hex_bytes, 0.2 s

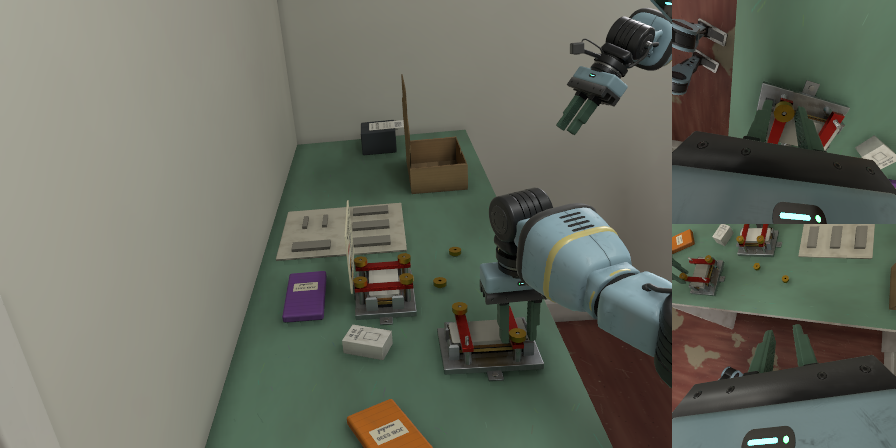R 442 438 1286, -62 76 -19, -30 0 95, 26. L 224 621 837, -1 100 0, -100 -1 -2, 32. Base. Camera 1506, -5 43 90, 99 11 0

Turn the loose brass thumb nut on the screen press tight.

800800800800800800C388008008008027F9D2FD9F800800800
